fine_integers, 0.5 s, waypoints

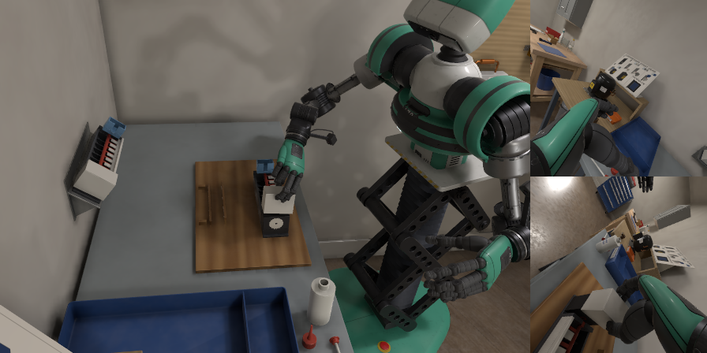R 484 10 143, 47 1 -88, 22 97 13, 39, tips 15 19 124, 24 73 125, 6 73 125, -10 43 56, -22 42 51. L 377 454 295, 76 -56 -32, -62 -78 -11, 96, tips 15 12 123, 21 -106 124, 4 -106 125, -13 -107 122, -28 -104 102. Base. Camera 878 880 866, -30 -76 -58, -94 34 5
48423,981,14331,3387,26370,998,3884,1529,1922,12432,2367,7303,12516,587,7309,12490,-1010,4256,5589,-2197,4209,5065,37677,45369,29495,21655,-8614,16247,9600,1505,1196,12310,2112,-10564,12424,398,-10618,12530,-1257,-10691,12154,-2812,-10438,10222,0,0,0

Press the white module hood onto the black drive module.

49192,1339,13731,3424,26594,992,2398,1822,5359,11342,2185,5450,12022,538,5570,11888,-1022,4276,5575,-2157,4210,5053,37664,45343,29500,21648,-8618,16248,9600,1503,1195,12310,2112,-10563,12425,398,-10616,12531,-1257,-10692,12153,-2812,-10437,10222,-3,21,5
